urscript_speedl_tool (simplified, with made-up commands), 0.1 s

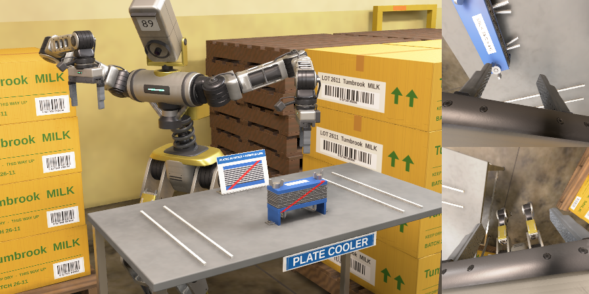R -448 330 1879, 0 100 0, -85 0 52, 110. L 255 452 1742, 0 100 0, 1 0 100, 77. Base. Camera 658, 0 25 97, 100 2 0

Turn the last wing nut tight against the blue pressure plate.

right: speedl(in_tool([0.000, 0.000, 0.000, 0.00, 0.00, 0.00]), a=5)
right: rq_move(0)
left: speedl(in_tool([0.093, 0.100, -0.096, 0.00, 0.00, 0.00]), a=5)
left: rq_move(78)
set_base([0.000, 0.000, 0.00])
